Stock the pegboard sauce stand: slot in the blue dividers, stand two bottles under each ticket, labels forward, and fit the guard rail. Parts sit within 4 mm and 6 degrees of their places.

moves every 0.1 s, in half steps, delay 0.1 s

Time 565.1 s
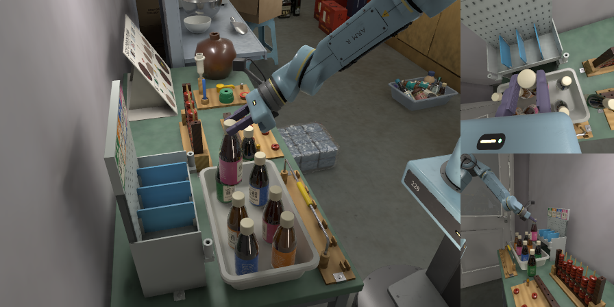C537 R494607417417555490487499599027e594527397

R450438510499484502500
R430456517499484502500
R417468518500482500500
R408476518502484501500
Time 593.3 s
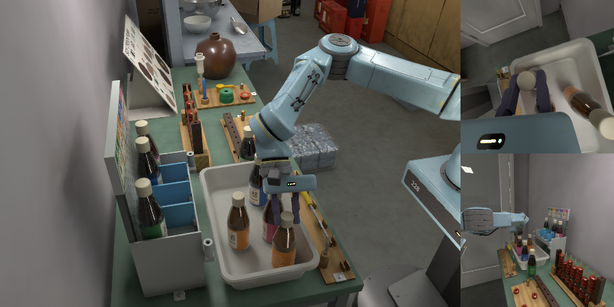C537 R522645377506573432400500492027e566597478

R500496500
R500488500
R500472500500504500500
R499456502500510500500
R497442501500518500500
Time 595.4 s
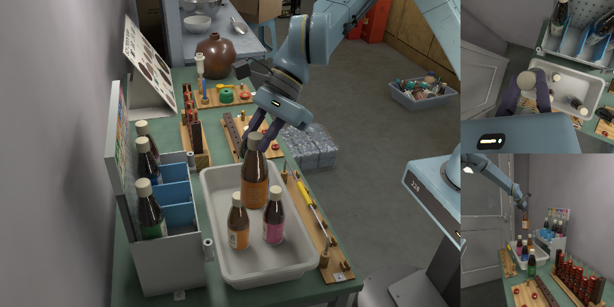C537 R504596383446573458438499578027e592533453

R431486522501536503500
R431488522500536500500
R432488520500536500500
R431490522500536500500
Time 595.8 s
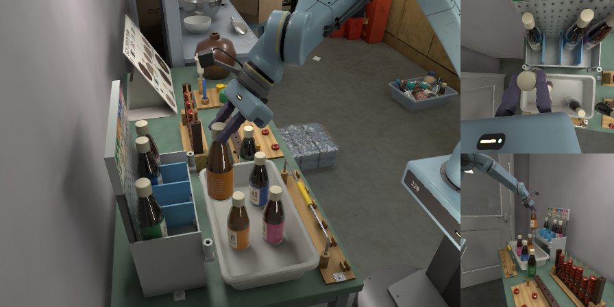C537 R487593388435572476464499593027e588532440

R432490520500534500500
R430492517500530500500
R426496512502526501500
R428502504500520500500
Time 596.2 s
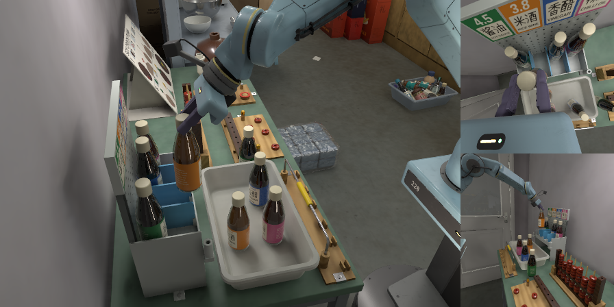C537 R472591393431572494489499599027e580536430

R437508497500512500500
R449512496
R466512494
R481510496500500500500
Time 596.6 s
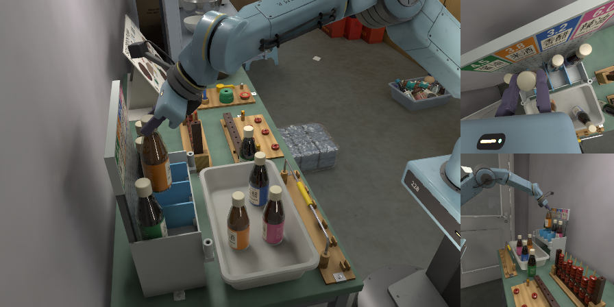C537 R458592393431572501500498600027e569547424

R490506497
R497504498
hold
hold
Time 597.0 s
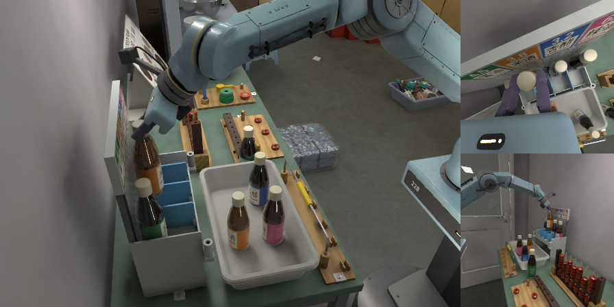C537 R455594392431572501500498600027e566551422

hold
R498504499
R497514498
R493530496499500497500
R493542496
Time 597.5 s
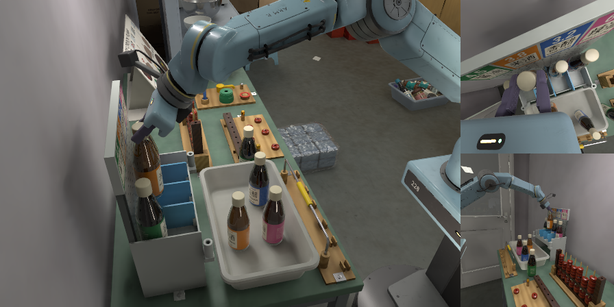C537 R454596392431572501500498600027e566552422

R495556497498502499500
R498562499
R500554500
R500544500
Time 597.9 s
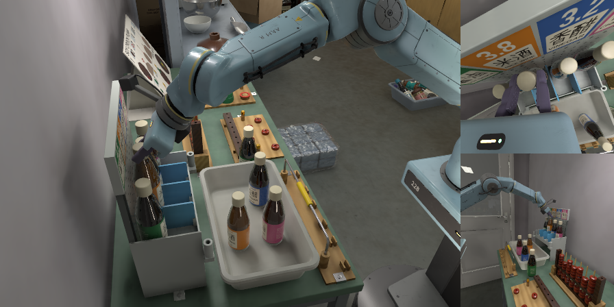C537 R453607391431573501501499600027e563556421

R501524498
R503510499
hold
hold
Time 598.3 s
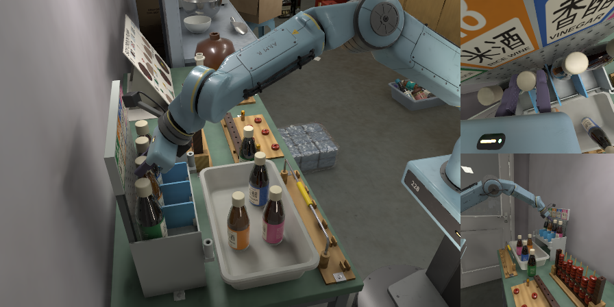C537 R453614391431573501501499600027e562557421

R500502500501500498500
hold
hold
R500498500500500500500
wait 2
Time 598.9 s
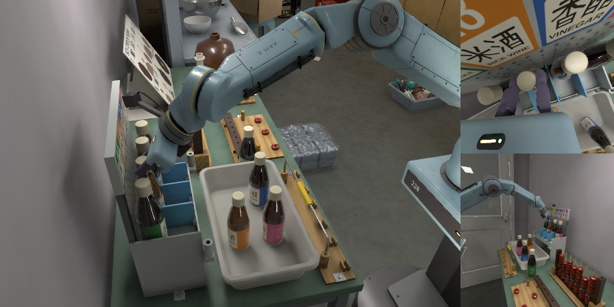C537 R453614391432573501501499600027e562557421

hold
R500500500500500500515
hold
hold
hold
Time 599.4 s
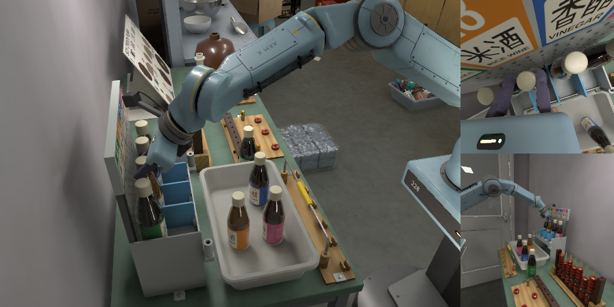C537 R453614391432573501501499600042e562557421

hold
R502498501
R503496502
R510486503
R519474504
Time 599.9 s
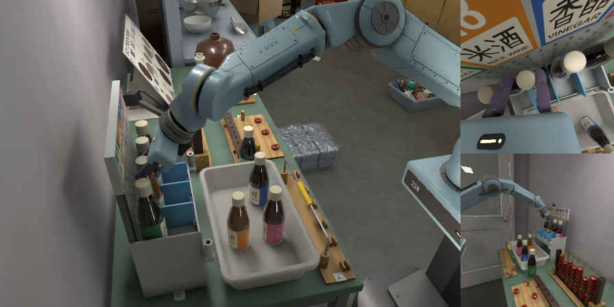C537 R454613392432573501501499600042e562557421

R532464509500504500500
R539460516500508500500
R544466528500516500500
R545474538500524500500
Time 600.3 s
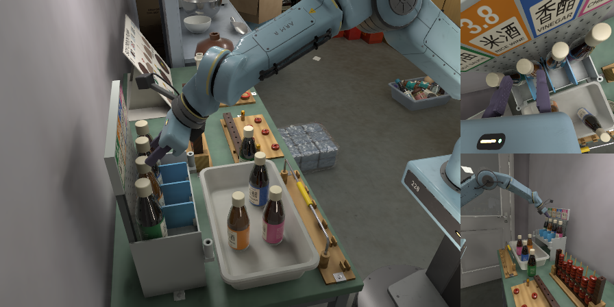C537 R461605394432573504505499600042e568548423

R547486546499530502500
R547494554501534503500
R547498558502536501500
R547500558500536500500
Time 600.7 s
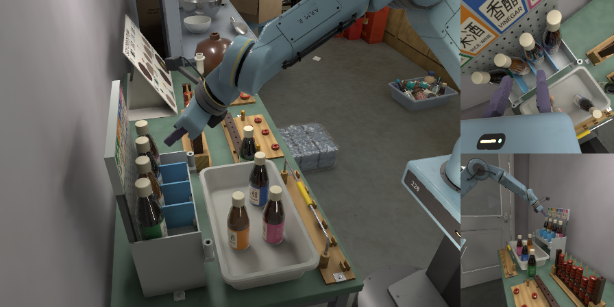C537 R471602405433572520528499596042e577538420

R548504556500536500500
R548506556502538501500
R546512553502538501500
R544520551502536501500
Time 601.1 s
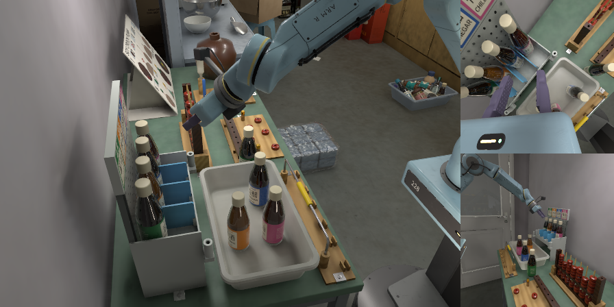C537 R482603418441571538554499584042e584532417

R544526551502536501500
R543532549502538501500
R541536548502536501500
R543536546502536501500
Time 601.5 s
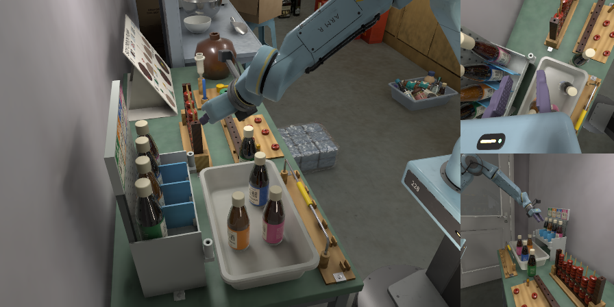C537 R490608428451570552573500569042e585531413

R544536547502536501500
R543536546502536501500
R541536548502536501500e485512503
R543536546502536501500
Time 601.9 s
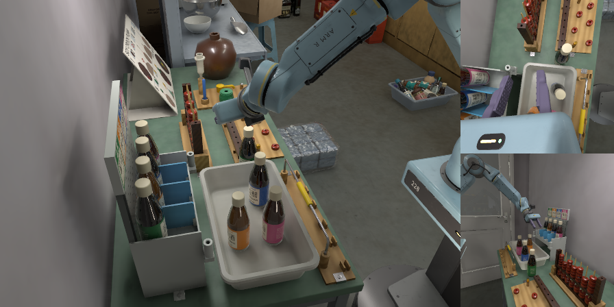C537 R501617439468568566590500543042e584533411

R543536546502536501500
R544538544501536498500
R538540541501532498500
R531544537502526501500
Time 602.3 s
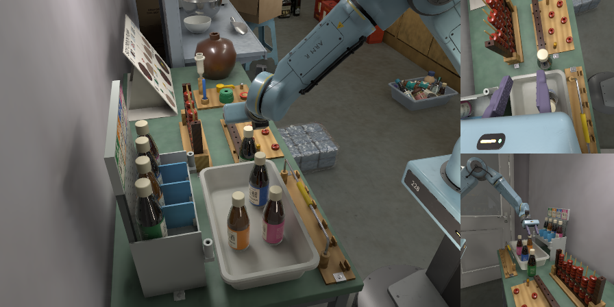C537 R510625449487567573599500517042e580536412

R522542529502518501500
R511538521500512500500
R505530515
R500518507
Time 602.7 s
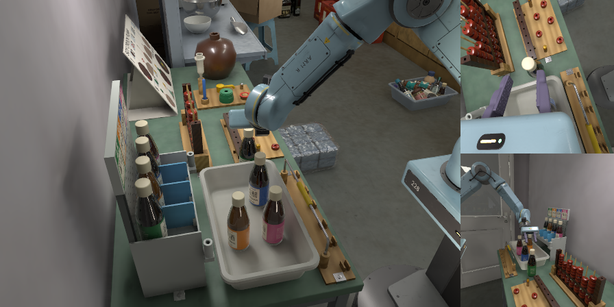C537 R515633455496567574600501505042e575541412

R501508503
hold
hold
R500508504
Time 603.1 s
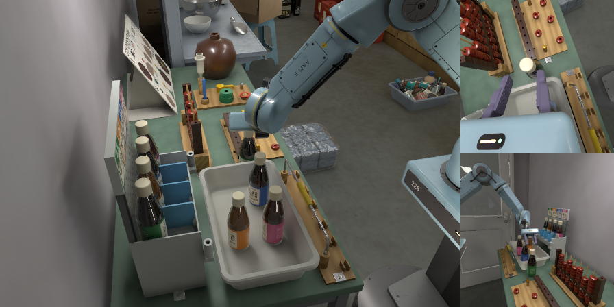C537 R515636456496567574600501505042e573542412

R496516511
R493526519498500499500
R492534525
R493534528
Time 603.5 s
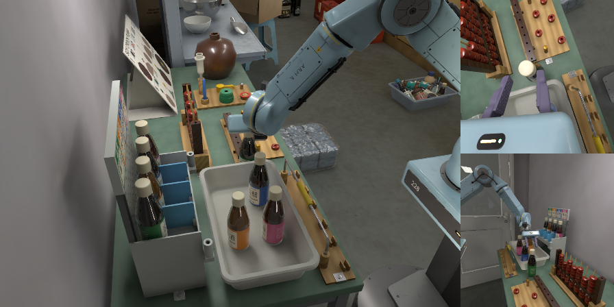C537 R514640459497567574600500504042e571544413

R495528525
R497518517
R497510510
hold
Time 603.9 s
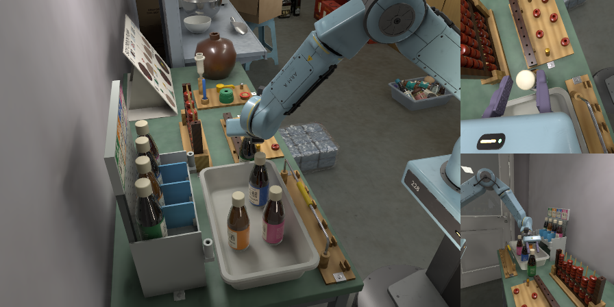C537 R513645464497567574600500504042e568549415

hold
R500500500
hold
R500500500500500500477
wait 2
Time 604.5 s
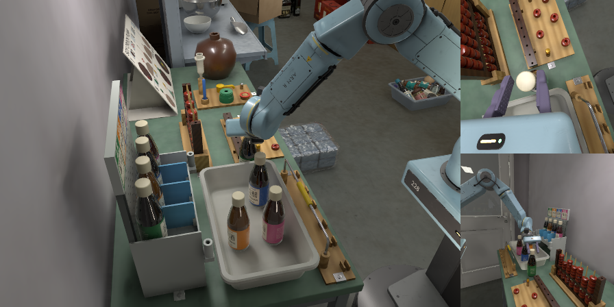C537 R512646464496567574600500505036e567549416

hold
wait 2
R500498500
R500490500
R500478500
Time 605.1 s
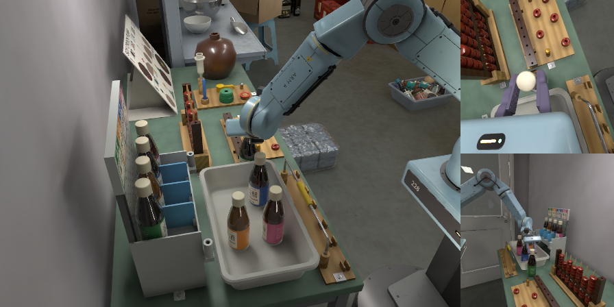C537 R512646464496567574600500505027e567549416

R500454500e522472510
R500432500
R500414500500498500500
R498404499500494500500
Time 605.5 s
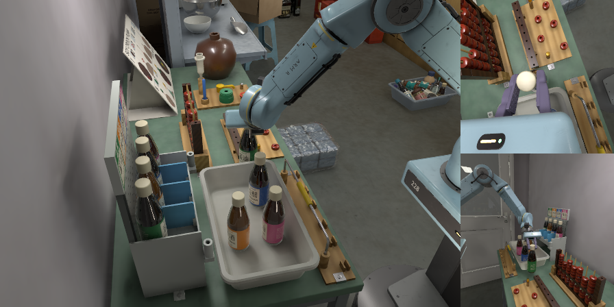C537 R512637464497568574600500505027e572544417

R497406501501486503500
R499416502501480503500
R498424499500472500500
R496428500500466500500
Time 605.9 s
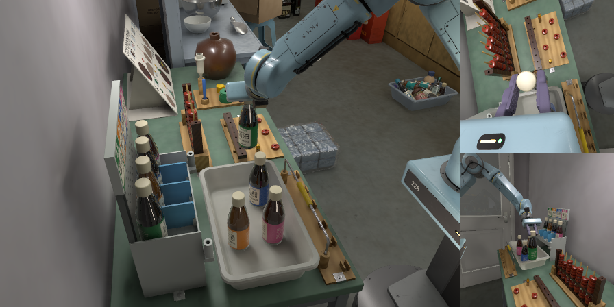C537 R512617464489568573599500514027e583533419

R496432500502464501500
R497434498502464501500
R496438495500464500500
R493442491499464502500
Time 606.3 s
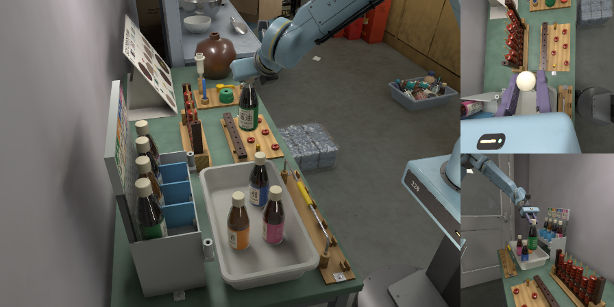C537 R511602464471567568592500540027e596524422

R489452479499462502500
R486464464500462500500
R484478453500464500500
R481490442499464502500
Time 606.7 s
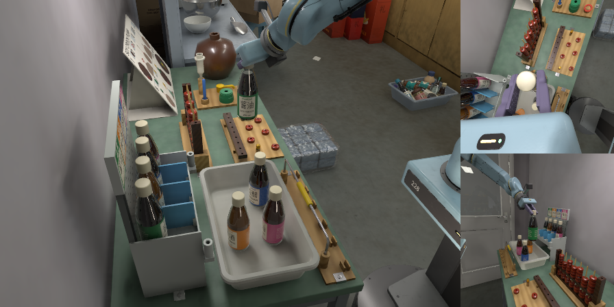C537 R509592460453568556577500564027e606518424

R478496436499464502500e511496504
R478498436502464501500
R479500434500462500500
R480498432500462500500
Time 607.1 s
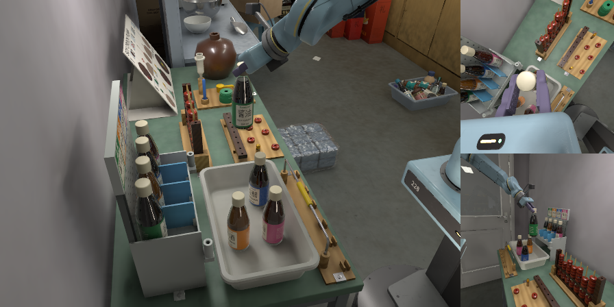C537 R504591446439568541556500583027e608517425

R480498435499464502500
R479498434499464502500
R480498432500462500500
R481498433500464500500
